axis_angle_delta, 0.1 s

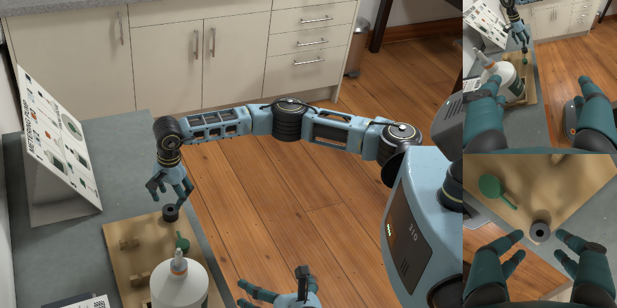R 611 -317 88, 0 0 -100, 89 -45 0, 47, tips 18 -32 131, 19 32 131, -19 32 131, -19 -32 131. L 384 102 272, 22 -81 -54, -98 -18 -12, 112, tips 19 66 131, 19 -66 131, -19 -66 131, -19 66 131. Base. Camera 535 653 1092, -6 -75 -66, -100 3 6

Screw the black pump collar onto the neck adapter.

right position: 0.0 0.0 -2.1; gripper: 3.6; thumb: 0.0 0.6 -0.1; index: 0.0 -0.9 -0.1; middle: 0.0 -0.9 -0.1; ring: 0.0 0.9 -0.1
left position: 0.0 0.0 0.0
base: 0.0 0.0 0.0
